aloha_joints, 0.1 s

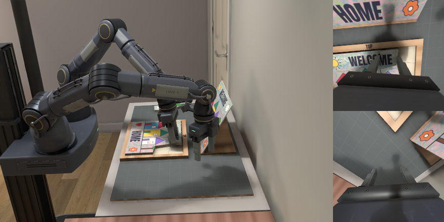R joints 19 56 31 57 -47 76 -124, 623 -280 83, 0 0 -100, 68 74 0, 67. L joints -39 61 -11 78 -15 46 33, 519 -83 48, 15 -2 -99, -18 -98 0, 50. Torso joints 506. Base. Camera 535 -1330 697, -3 92 -39, 100 1 -6
[-0.681, 1.064, -0.184, 1.353, -0.271, 0.801, 0.575, 0.45, 0.326, 0.983, 0.534, 1.000, -0.818, 1.331, -2.159, 0.61, 0.506, 0.000, 0.000, 0.000]

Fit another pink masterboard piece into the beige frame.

[-0.680, 1.068, -0.184, 1.352, -0.271, 0.797, 0.575, 0.44, 0.326, 0.983, 0.534, 1.000, -0.818, 1.331, -2.159, 0.61, 0.506, 0.000, 0.000, 0.000]
